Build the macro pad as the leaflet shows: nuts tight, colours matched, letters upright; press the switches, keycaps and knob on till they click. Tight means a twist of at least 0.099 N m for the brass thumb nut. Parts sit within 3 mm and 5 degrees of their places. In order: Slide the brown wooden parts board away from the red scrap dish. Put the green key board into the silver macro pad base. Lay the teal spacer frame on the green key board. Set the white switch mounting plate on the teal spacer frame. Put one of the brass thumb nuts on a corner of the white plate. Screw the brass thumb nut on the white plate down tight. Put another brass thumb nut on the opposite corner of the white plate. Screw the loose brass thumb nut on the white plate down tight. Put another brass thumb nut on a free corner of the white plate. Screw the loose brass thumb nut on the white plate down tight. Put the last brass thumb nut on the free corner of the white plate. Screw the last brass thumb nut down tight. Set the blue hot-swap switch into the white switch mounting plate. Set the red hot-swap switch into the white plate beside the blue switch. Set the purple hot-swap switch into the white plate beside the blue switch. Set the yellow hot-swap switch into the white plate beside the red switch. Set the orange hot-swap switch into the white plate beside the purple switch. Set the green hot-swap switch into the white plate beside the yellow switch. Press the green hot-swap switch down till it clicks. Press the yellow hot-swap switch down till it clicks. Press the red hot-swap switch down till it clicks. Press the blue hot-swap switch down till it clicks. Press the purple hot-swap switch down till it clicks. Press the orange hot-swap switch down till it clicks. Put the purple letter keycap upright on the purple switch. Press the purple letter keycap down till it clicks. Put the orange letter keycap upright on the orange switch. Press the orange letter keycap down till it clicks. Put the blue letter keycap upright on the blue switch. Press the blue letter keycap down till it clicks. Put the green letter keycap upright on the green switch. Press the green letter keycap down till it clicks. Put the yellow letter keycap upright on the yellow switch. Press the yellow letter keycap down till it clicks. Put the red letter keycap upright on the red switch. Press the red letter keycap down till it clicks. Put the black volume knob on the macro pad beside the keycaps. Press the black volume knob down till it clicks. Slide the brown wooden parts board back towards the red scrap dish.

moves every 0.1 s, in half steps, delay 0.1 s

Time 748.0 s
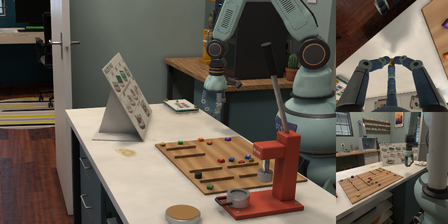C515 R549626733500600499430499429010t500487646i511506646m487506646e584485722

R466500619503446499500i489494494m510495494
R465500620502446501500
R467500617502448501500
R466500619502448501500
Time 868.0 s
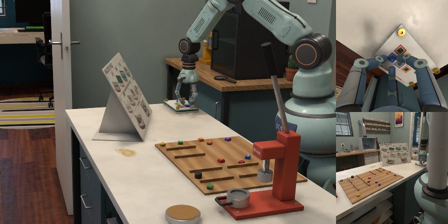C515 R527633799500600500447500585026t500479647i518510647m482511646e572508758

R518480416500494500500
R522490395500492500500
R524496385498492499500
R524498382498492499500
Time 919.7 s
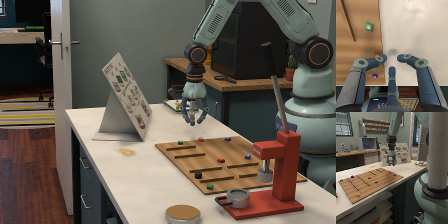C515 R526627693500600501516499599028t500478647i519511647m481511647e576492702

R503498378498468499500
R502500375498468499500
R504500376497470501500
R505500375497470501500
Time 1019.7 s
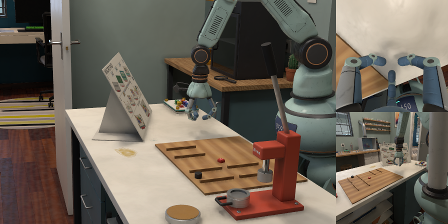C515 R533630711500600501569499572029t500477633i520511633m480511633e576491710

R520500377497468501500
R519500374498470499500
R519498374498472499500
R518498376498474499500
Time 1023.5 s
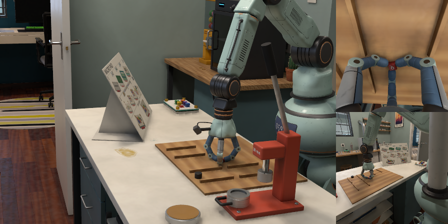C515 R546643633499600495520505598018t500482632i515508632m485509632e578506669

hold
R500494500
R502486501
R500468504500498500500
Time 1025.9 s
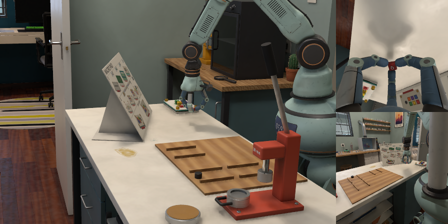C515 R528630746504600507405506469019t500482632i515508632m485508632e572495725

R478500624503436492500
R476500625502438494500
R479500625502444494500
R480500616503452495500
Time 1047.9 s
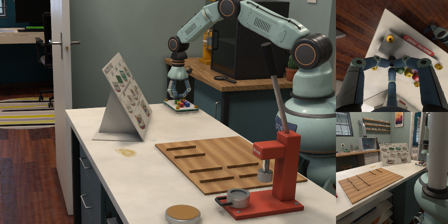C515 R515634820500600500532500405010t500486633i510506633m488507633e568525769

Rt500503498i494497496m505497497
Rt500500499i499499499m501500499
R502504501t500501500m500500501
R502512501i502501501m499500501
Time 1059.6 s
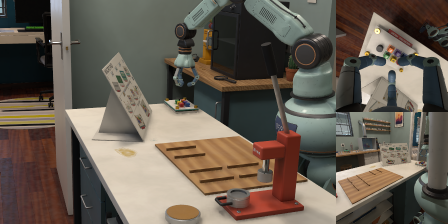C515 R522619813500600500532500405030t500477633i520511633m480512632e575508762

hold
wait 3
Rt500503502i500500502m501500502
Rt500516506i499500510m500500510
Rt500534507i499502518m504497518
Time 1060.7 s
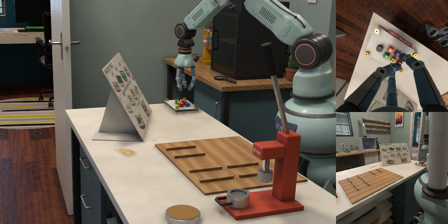C515 R522619813500600500532500405030t500522638i520516655m481510655e575509762

Rt500501499i496497499m503498499
Rt500492505i496495492m505498492
Rt500484509i497495476m504499475
Rt500476512i503498460m500501461
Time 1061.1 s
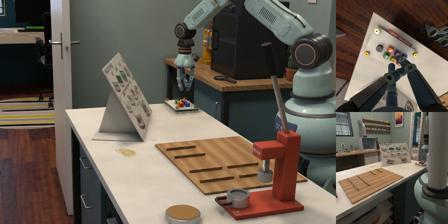C515 R522619813500600500532500405023t500529633i511511654m487507653e575508762

Rt500481509i508501465m492505463
Rt500483509m495505478
Rt500491505i502503487m499503487
Rt500492503i502502494m498501496
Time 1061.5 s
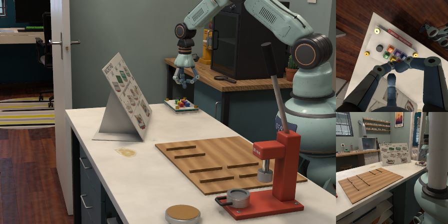C515 R522619813500600500532500405011t500507644i514508614m485508612e575509762

Rt500494502
R503500488
R507500467
R512500441500502500500
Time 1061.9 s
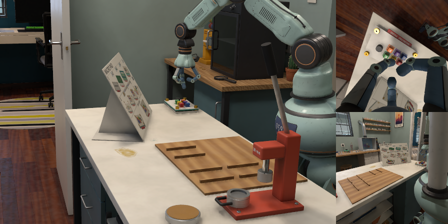C515 R523619812500600500532500405009t500500647i516509608m484509608e575508761

R516502415500506500500
R519502400500514500500
R523502391500520500500
R525502383498526499500
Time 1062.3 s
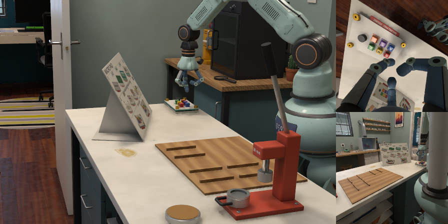C515 R526619795500600501526501404009t500500647i516509608m483509608e576500752

R525502380498530499500
R523504379498534499500
R525504380498536499500
R524502385500538500500
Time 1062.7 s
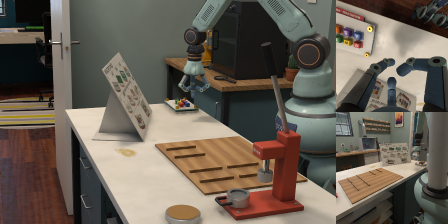C515 R531620769500600501504501400009t500500647i516509608m483509608e579491738

R524502382500540500500
R524502382498540499500
R524502382498542499500
R527502384498544499500
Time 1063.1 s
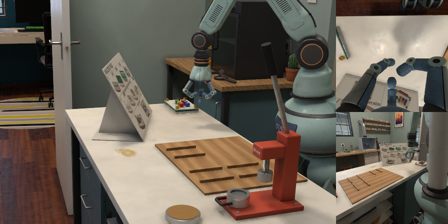C515 R536620743500600501475501403009t500500647i516509608m483509608e583486725

R530504384497544501500
R536504385497544501500
R543504385498544499500
R547504390498542499500
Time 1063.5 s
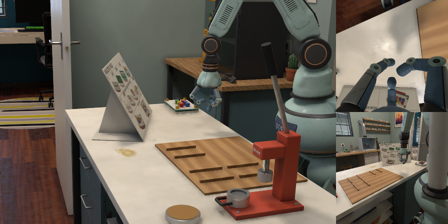C515 R543621718500600501445500417009t500500647i516509608m483509608e587483714

R554506394498542499500
R559506398497540501500
R566506397497538501500
R573508402498536499500
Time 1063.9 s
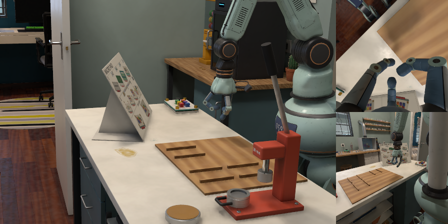C515 R555622695500600501422500437009t500500647i516509608m483509608e592481704

R574508407498532499500
R580510409498530499500
R581512412498526499500
R576516418498518499500
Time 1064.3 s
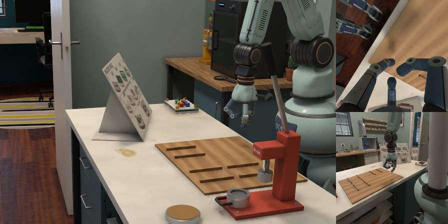C515 R572624674500600501409500459009t500500647i516509608m483509608e597480693

R572522425498510499500
R564526441498504499500
R554528456
R543526470
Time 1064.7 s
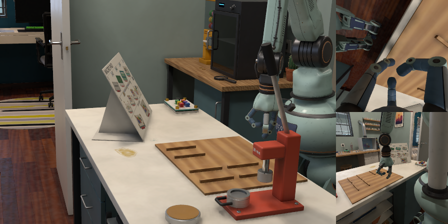C515 R587628658499600501406500467009t500500647i516509608m483509608e601483682

R531524482
R518516490
R508508495
hold
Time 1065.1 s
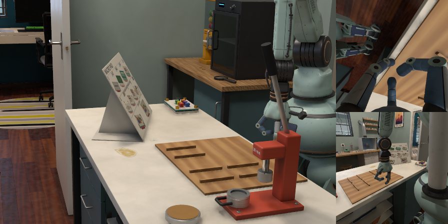C515 R594633654500600500406500467009t500500647i516509608m483509608e601486675

hold
hold
hold
hold
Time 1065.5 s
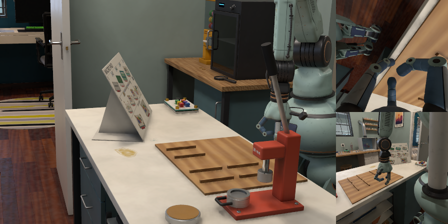C515 R595633653500600500406500467009t500500647i516509608m483509608e601486675

hold
R496518500
R491536499
R492536497
R493526496
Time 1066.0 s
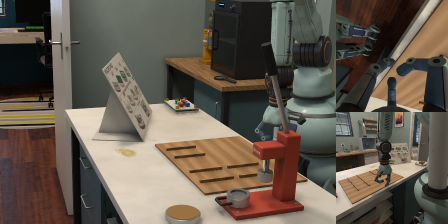C515 R594638653500600500406500467009t500500647i516509608m483509608e598489671

R494518498
R494510498
R492504497
R489502495
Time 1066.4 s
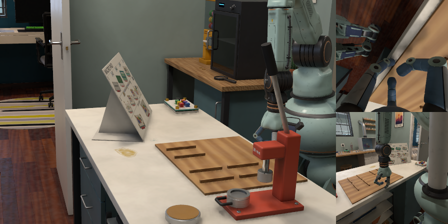C515 R592641653500600500406500467009t500500647i516509608m483509608e595493668

R484500495
R481500493
R472502489
R460504484t500505498
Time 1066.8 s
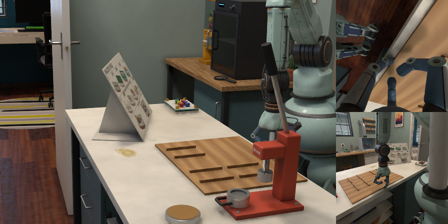C515 R590641652500600500406500467013t500495649i516509608m483509608e595493669

R454506482
R453504481t500507497
R450504482t500507497
R448504481t500508496
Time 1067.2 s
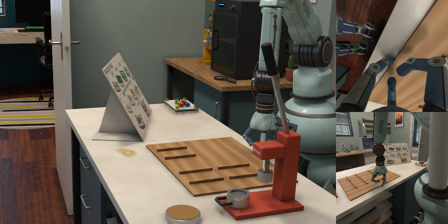C515 R581641649501600500406501467011t500497648i516509608m483509608e592494670

R450504482
R450502482
R451502483t500506497
R453502484
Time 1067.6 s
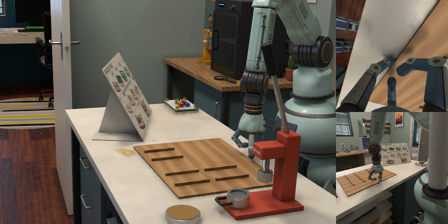C515 R571641646500600500406501467009t500500647i516509608m483509608e588497670

R453500484
R454500482
R458500485
R463500488
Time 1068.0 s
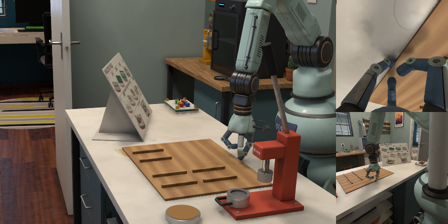C515 R562642642500600500406501467010t500501646i516509608m483509608e585499670

R465500487t500504498
R467500488
R472500489t500503498
R475500491
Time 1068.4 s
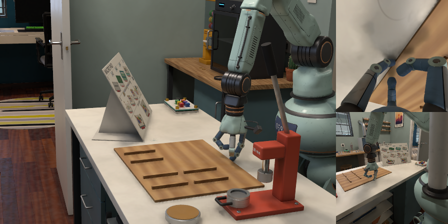C515 R555641640500600500406500467010t500501647i516509608m483509608e582501670

R477500492
R479502491
R483502494
R486500496
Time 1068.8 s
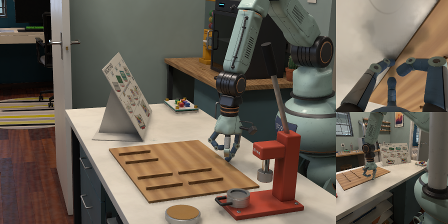C515 R551642639500600500406500467009t500500647i516509608m483509608e581503670

hold
R495500497
hold
hold
R509498501
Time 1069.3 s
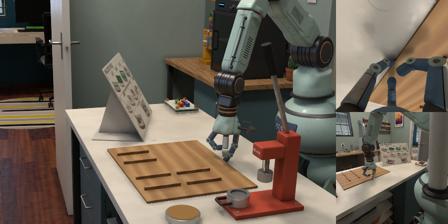C515 R550641639500600500406500467010t500500647i516509608m483509608e580503670

R518492505
R520474506
R517450506t500498501
R519430507t500497502
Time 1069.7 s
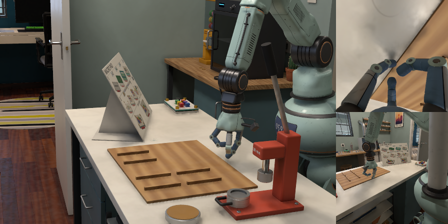C515 R553637639500600500406500467012t500504645i516509608m483509608e582500671

R521418509t500497502
R521420509
R517432506
R512450503
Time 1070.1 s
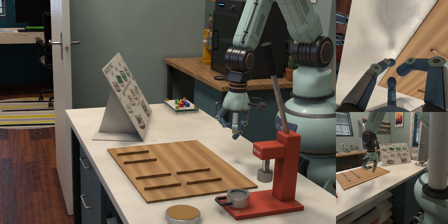C515 R558620641500600500406499467010t500501647i516509608m483509608e592489679

R508466503
R504482500
hold
hold
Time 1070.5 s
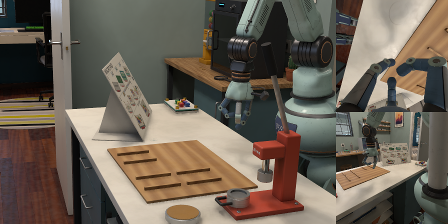C515 R559614642500600500406500467010t500501647i516509608m483509608e597484683

hold
Rt500495502i501501504m499501504
Rt500477507i508505521m492505521
Rt500453508i529517537m471517537
Rt500435501i543525533m457525533
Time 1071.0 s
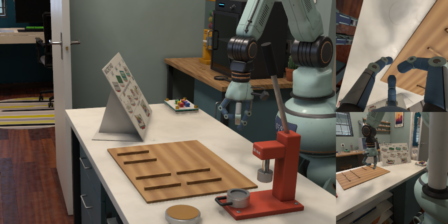C515 R559614642500600500406500467024t500487652i520512621m480512622e596484683

Rt500443494i546526517m455526516
Rm471517503
Rt500483494
Rm495503499
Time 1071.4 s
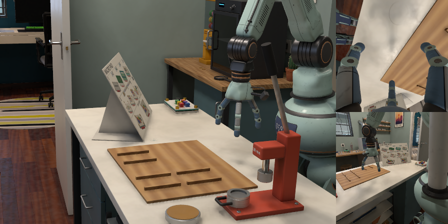C515 R559614642500600500406500467141t500423649i569540647m431539647e596484683

Ri501501500
hold
hold
hold
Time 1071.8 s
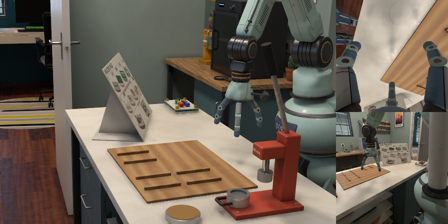C515 R559614642500600500406500467142t500418646i571541647m429541647e596484683

hold
hold
hold
hold
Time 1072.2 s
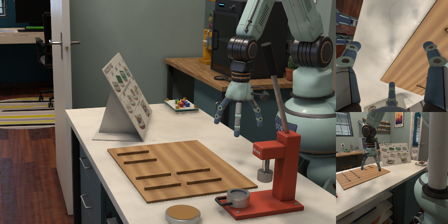C515 R559614642500600500406500467142t500418646i571541647m429541646e596484683

hold
hold
hold
hold
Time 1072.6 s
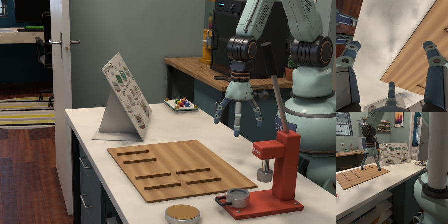C515 R559614642500600500406500467142t500418646i571541647m429541646e596484683

done
